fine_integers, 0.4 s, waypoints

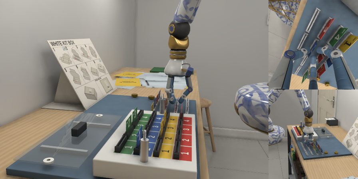R 413 -118 62, 0 1 -100, 100 0 0, 20, tips 0 -17 146, 16 10 146, -16 9 147. Base. Camera 360 818 298, 21 -95 -21, -97 -22 2
41303,-11804,6207,-22124,-22214,-95,2050,0,-1748,14649,1619,958,14631,-1602,914,14686,0,0,0

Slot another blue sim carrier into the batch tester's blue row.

41310,-11778,5505,-22131,-22221,-114,679,0,-992,14652,1051,619,14634,-850,471,14647,-11,13,1
